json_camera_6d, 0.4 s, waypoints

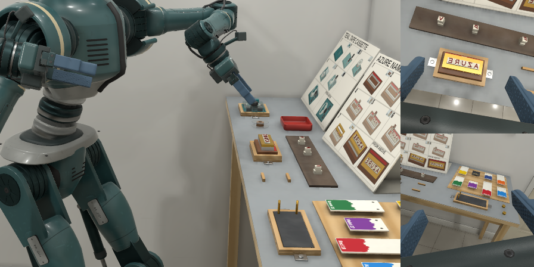R -210 -108 1143, 95 21 22, 24 -10 -96, 110. L 130 -106 1658, 64 73 24, 1 30 -95, 106. Base. Camera 554, 3 -96 -29
{"right": {"position": [-0.210, -0.108, 1.143], "rotation": [0.176, -0.974, 0.145, 0.244, -0.099, -0.965], "gripper": 0.110}, "left": {"position": [0.130, -0.106, 1.658], "rotation": [0.769, -0.613, -0.180, 0.014, 0.298, -0.954], "gripper": 0.106}, "base": [0.000, 0.000, 0.000]}

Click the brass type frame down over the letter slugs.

{"done": true}
